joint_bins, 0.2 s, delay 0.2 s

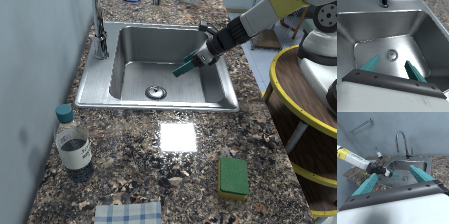R joints 58 -17 -7 137 64 83 57, 380 -268 1216, 76 56 -33, 56 -82 -9, 110. L joints 14 41 40 125 49 -27 106, 624 -53 914, 58 -31 -76, -47 -88 0, 83. Camera 750 747 1486, -8 -70 -71, -100 4 8

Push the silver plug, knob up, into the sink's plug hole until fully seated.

128 128 128 128 128 128 128 255 129 119 128 132 134 134 126 193
